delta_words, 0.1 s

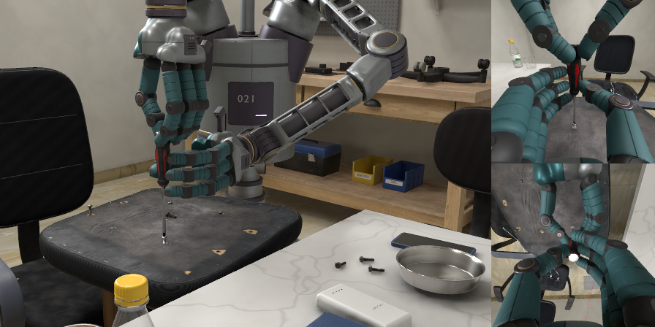R -162 243 1239, 0 100 -1, 74 0 -67, 16, tips 0 -22 231, 37 7 232, 0 23 235, -37 19 234. L -161 336 1238, -60 1 -80, -80 0 60, 18, tips 0 26 232, 37 -25 234, 0 -20 235, -37 -14 235. Camera 461, 0 25 97, 100 -1 0

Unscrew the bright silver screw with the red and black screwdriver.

R left 4 down 3 away 4 ccw 26 close 15t500508497i500500500m500492497r500494499 L left 2 near 1 tipaway 0 close 14t500495498i500502500m500501499r500502500
